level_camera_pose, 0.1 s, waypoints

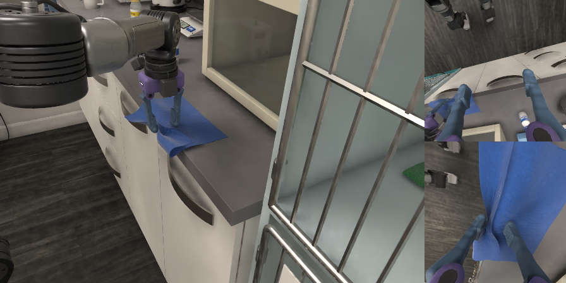R -91 405 652, 1 100 0, 87 -1 50, 36. L -369 246 826, 0 100 0, -50 0 87, 100. Camera 1322, 3 57 82, 100 -5 0
R477601413501600500587499550036 L408561456500600500450500587100

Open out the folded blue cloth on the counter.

R475602411500600500587500549036 L408561457
